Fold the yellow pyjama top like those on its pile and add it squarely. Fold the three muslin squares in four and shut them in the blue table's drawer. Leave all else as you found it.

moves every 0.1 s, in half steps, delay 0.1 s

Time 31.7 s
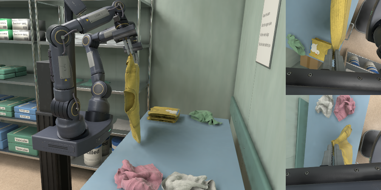C514 R484522536531589467406534505003e407503515 L493543617525597493404526510005e413512656

R435500524506520500500 L492500512504520499500
R448500521504516502500e482502501 L493498510504516499500
R463500516504512502500e475500515 L494498505504512499500
R478498509e481500515
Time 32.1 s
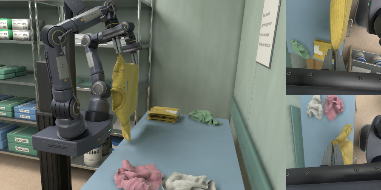C514 R473522540527590466408534518003e405503513 L492543619525596493406526523005e412513657

hold
R499500499500502500500
hold
hold
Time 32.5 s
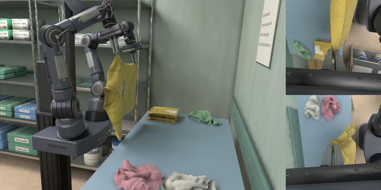C514 R470522542526591467408534521003e402503515 L492543619525597494407526526005e412513657

hold
hold
R500500497
L499500499
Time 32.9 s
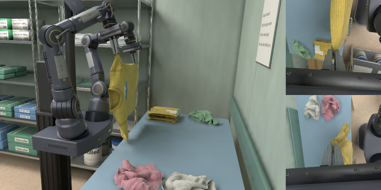C514 R470522542525591467408534521003e402503515 L492543619525597494407526526005e412513657

R500500497
hold
hold
hold
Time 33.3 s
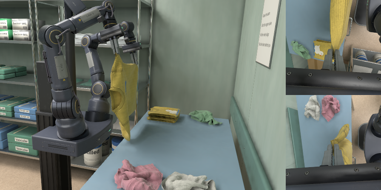C514 R470522541525591467408534521003e402503515 L492543619525597494407526526005e412513657

hold
hold
hold
hold
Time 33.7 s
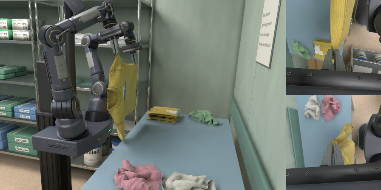C514 R470522541525591467408534521003e402503515 L492543619525597494407526526005e412513657

hold
hold
hold
hold
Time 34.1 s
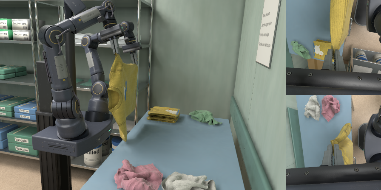C514 R470522541525591467408534521003e402503515 L492543619525597494407526526005e412513657

hold
hold
hold
hold
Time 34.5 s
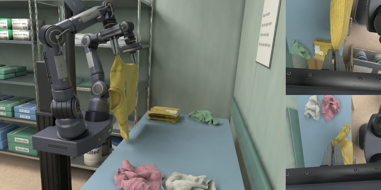C514 R470522541525591467408534521003e402503515 L492543619525597494407526526005e412513657

hold
hold
hold
hold
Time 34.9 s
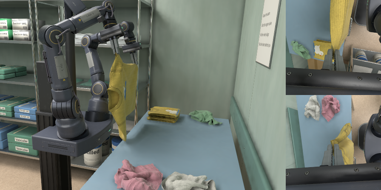C514 R470522541525591467408534521003e402503515 L492543619525597494407526526005e412513657

hold
hold
hold
hold
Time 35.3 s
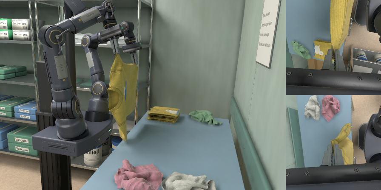C514 R470522541525591467408534521003e402503515 L492543619525597494407526526005e412513657

hold
hold
hold
R507504496 L510504496
R519512494 L521512494500500503500
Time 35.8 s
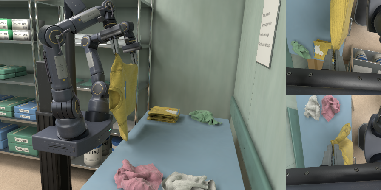C514 R470522541526591467408534521003e402503515 L492543619525596493407526526005e412513657

R532520490501500501500 L533520491
R539524489 L540526490500502503500
R540528487501500501500 L543530490
R541530489 L544532489501500501500
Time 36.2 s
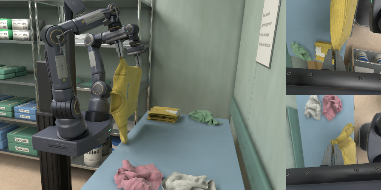C514 R478527539525591467408533521003e404503516 L499548617523597493407524527005e417511656

R540530487501502501500 L541532489501500501500
R537532487 L539532489
R537534487501500501500 L539534489500500503500
R537534487 L539534489
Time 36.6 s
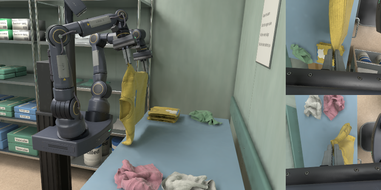C514 R488535537523592467407531522003e408502521 L510557615521598494406522527005e428508654

R539534489501500501500 L539536489
R537536490 L537536487501500501500
R536536489 L537536487
R534536487501500501500 L537536487
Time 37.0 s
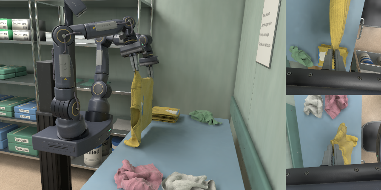C514 R496542535522592468407530522003e411502524 L518564613519598494406520527005e435508653

R533536489 L534536490501500501500
R536536489 L534538490
R536538489501500501500 L536538489500500503500
R536538489 L536538489
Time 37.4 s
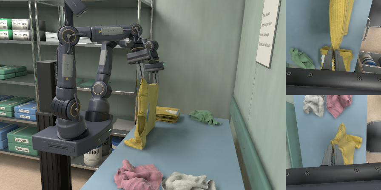C514 R504551532520593468407528522003e416502528 L526573611518598495406519527005e445507650

R533538489 L534538487
R533538489500502500500 L534538487500500500500
R533536489501502501500 L533536489501500501500
R536538489501500501500 L533536489
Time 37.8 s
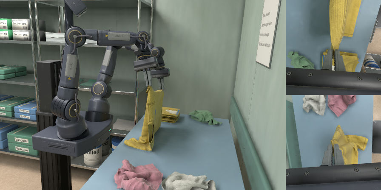C514 R512560530519593468407527523003e423503532 L535581608516599495405517527005e456508648

R534538487 L533538489501500501500
R534538487501500501500 L534538490
R533538489 L534536490501500501500
R536538489501500501500 L533536489500500503500
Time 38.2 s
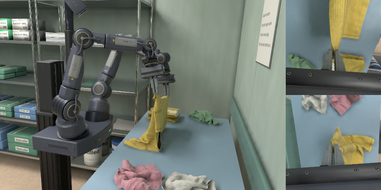C514 R520568528518594469406525523003e431505536 L543590606515599496405515527005e466511645

R536538489 L534536487
R534538487 L534536487500500500500
R534536487500500500500 L533534489
R536536489 L533532489500500500500
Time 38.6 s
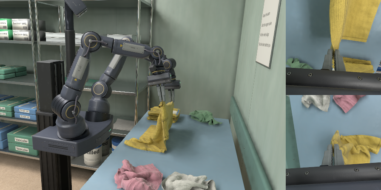C514 R529577525517594470406524523003e440509538 L551599604513599496405514527005e476515643

R536536489 L534534490
R536538489 L533534489
R537536487 L533532489
R536536489 L534532487
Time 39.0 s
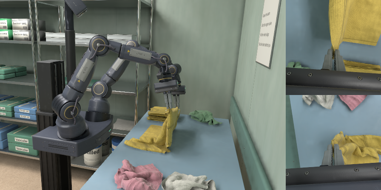C514 R537585523516594469406524523003e449513540 L558606602513599496405514527005e485519640

R536536489 L533534489
R536538489500500497500 L532534487
R534536487 L530532488
R534536487 L532532490
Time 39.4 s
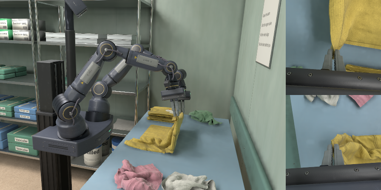C514 R546594521517594469406525523003e458519540 L566614599513599496405514527005e493525636

R536536489 L532532490
R536536489499500499500 L532530490
R526528490 L524524491
R517520492 L516516494
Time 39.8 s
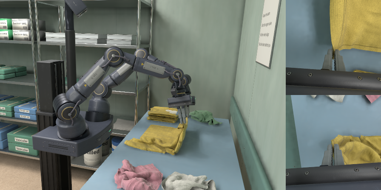C514 R554602519517593469406525523003e467526540 L574621597513599496405514527005e500532633

R507508496 L507506496
hold
R497498500
hold
hold
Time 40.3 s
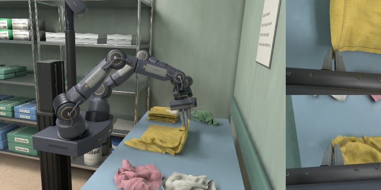C514 R556604518518593469406526523003e469528540 L575623597513599496405514527005e502535632

hold
hold
R496496498 L496496498
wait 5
R504506496501502499500 L503506497
R513516493503504497500 L510512496
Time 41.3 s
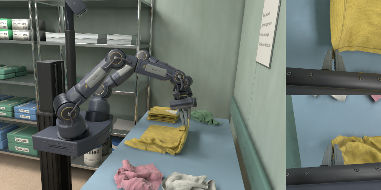C514 R556604518518593469406526523003e469528540 L575623597513599496405514527005e502534632

R522526491505504493500 L517520495
R527532488506506492500 L520524495
R530534486506506492500 L520524495
R532536487505506493500 L519524494
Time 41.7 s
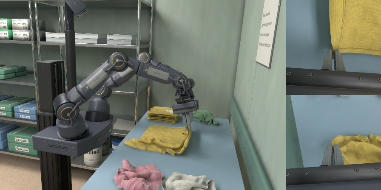C514 R560609516520594471408528527003e473532539 L579627596513599496405514527005e506538630

R530534488505506493500 L519522494
R530534488506506492500 L517520495
R532534487506506492500 L514520495
R530532486506506492500 L513518496501500499500
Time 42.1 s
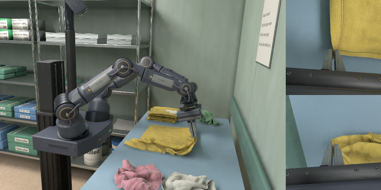C514 R568617514524594474411532532003e479539536 L583632595513599496405514527005e509544628

R530534486506506492500 L513514496
R530534488506506492500 L510512493
R530534488506508492500 L509512495
R530534488506512492500 L507510496
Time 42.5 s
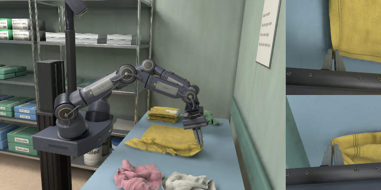C514 R575625511528593477414535537003e484547533 L586636594513599496405514527005e512548626

R532534487507516490500 L504508499
R532532487509520489500 L504506499
R530532488510522488500 L503506497
R530532488510520488500 L503506497
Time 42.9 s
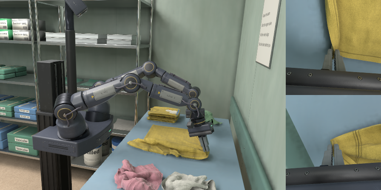C514 R583632509531593478421538549003e489557530 L588638594513599496405514527005e513551625

R523524490507516490500 L501504499
R516518491505512493500
R507508496502506496500
hold
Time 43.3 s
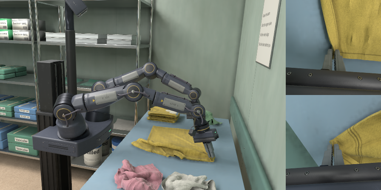C514 R589638507535592480431539560003e492566527 L589640593513599496405514527005e514552624

hold
hold
R497498500500500500540 L497498500500498500535
R497498500500500500540
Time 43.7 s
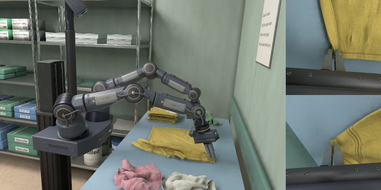C514 R589639507535591480431540561003e492567527 L589640593513599496405514527005e514552624

R496500498500502500540 L499498499500500500500
R496500498500502500540
R497498500500500500535
R497498500
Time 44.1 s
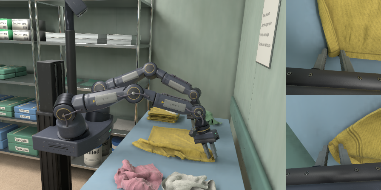C514 R589639507534592479431540561031e492567527 L589640593513599496405514527038e514553624

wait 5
L497498500
hold
hold
R497484500499498499500 L497480500
R499466499499496499500 L497462500500498500500
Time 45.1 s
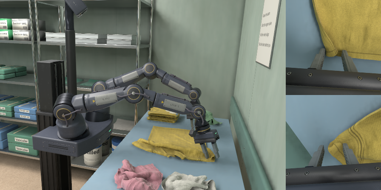C514 R589639507535592479431540561044e492568527 L589640593513599496405514527040e514553624

R500448497499494499500 L496444498499496499500
R500442497497492500500 L496438498499492499500
R499450499496486501500 L493446498499486501500
R497460500494478503500 L493458498498480504500
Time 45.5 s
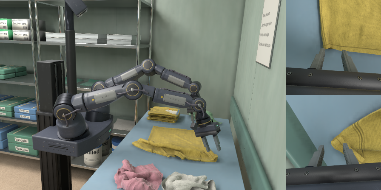C514 R590628507536591480428541556044e491563527 L589628593514599496404514522040e511547625

R496470498494476505500 L490468495498476504500
R493470498494476505500 L485470492498476504500
R492472497494474505500 L478472488497476506500
R492470500494474505500 L474472486497474506500
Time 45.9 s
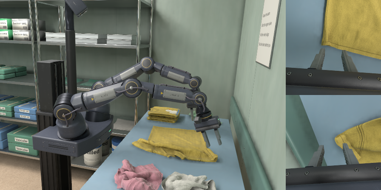C514 R589621506536591482418540540044e490560525 L587621592511599497401511504040e510544623

R489474497494476505500 L471474483498476504500
R489476497494476505500 L467474479498476504500
R487476498494474505500 L461474476498474504500
R486476497494474505497 L457476474498476504500
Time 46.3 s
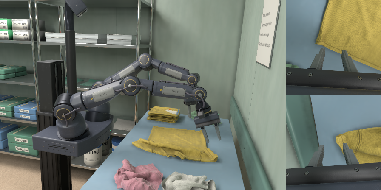C514 R588616506536592485410538522044e489557524 L580616588508600497401508485040e506539622

R483478497494476505500 L454478471497476506500
R482480495494476505497 L450480467497476506500
R482482495494474505497 L446482465498476504500
R482482495494476505500 L443482462498476504500e479478495
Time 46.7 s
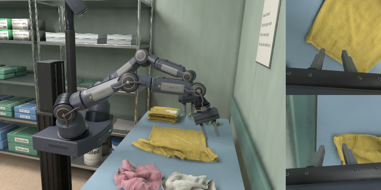C514 R585612505534593487406535502041e487552522 L571612581505600496406504467040e501533621

R479482495494476505500 L437482458497474506500
R477484496495474507500 L434484458497474506500
R476486495495474507500 L430486453498476504500
R475488493494476505500 L427488450498476504500
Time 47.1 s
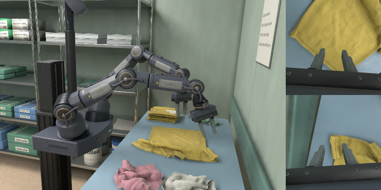C514 R581608504532594490406530482041e485548520 L557608572503600495414500449040e496526619

R473488495494476505500 L426488449497476506500
R470488495494476505500 L421490447497476506500
R469492493494474505500 L416492444498474504500
R468494495494474505500 L412492440498474504500
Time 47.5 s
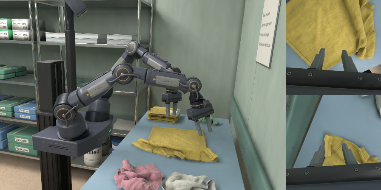C514 R576606503530595491410525464041e481542519 L541606560501600494425497434040e489521616

R468494495494476505500 L409494437497476506500
R468494495494476505500 L410496439497476506500
R472496496494480505500 L424498450498480504500
R477498496496486504500 L446498465498486504500
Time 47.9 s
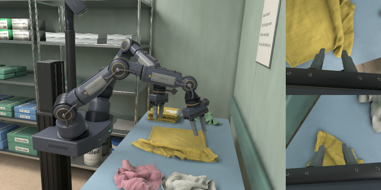C514 R569605501528596493418520447041e477536516 L522605547499600492438493422040e482516611

L471498483
L487498495499498501500
R499498501500500500500 L497498500
hold
hold
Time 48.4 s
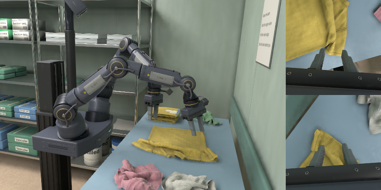C514 R567605501527596493420518443041e475534516 L517605543498600492442492419040e479515609

hold
L500500503
hold
R499498501
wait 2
B504500500
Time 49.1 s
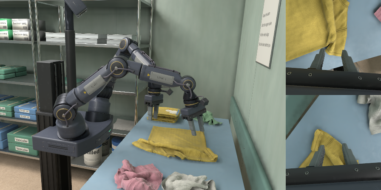C514 R568605501527596493420518443041e475534516 L517605543498600491442492419040e479515609

B515500500
B526500500
B530500500
B521500500
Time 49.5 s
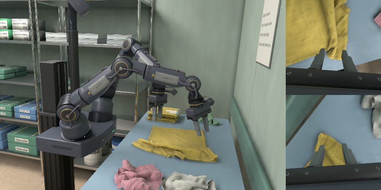C514 R575605499527596493420518443041e481534514 L525606541498600491442492419040e485515607

hold
hold
hold
hold
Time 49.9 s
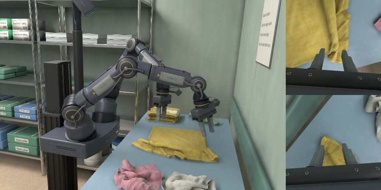C514 R578605498527596492420518443041e486533513 L527605541498600491442492419040e490515606

hold
hold
hold
hold
